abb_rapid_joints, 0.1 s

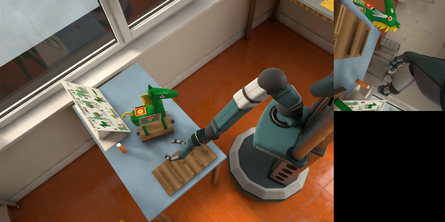R joints -49 22 125 -37 -74, 472 435 914, 89 15 -43, -16 99 0, 60, tips 15 9 124, 22 85 126, 4 84 125. Torso joints 508. Base. Camera 123 714 2108, 35 -33 -88, -85 -51 -14
MoveAbsJ [-49.2,21.8,124.9,-36.9,-74.1], vmax, fine, tool0;
g_MoveTo 60.4;
Set_thumb [14.9,9.0,124.3];
Set_index [21.6,84.7,125.6];
Set_middle [3.9,84.2,125.4];
Set_torso [508.2];
Set_base [0.0,0.0,0.0];

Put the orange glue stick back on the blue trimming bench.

MoveAbsJ [-50.3,17.8,129.3,-37.2,-74.0], vmax, fine, tool0;
Set_thumb [14.9,9.1,124.3];
Set_index [21.5,85.5,125.1];
Set_middle [3.9,84.6,125.4];
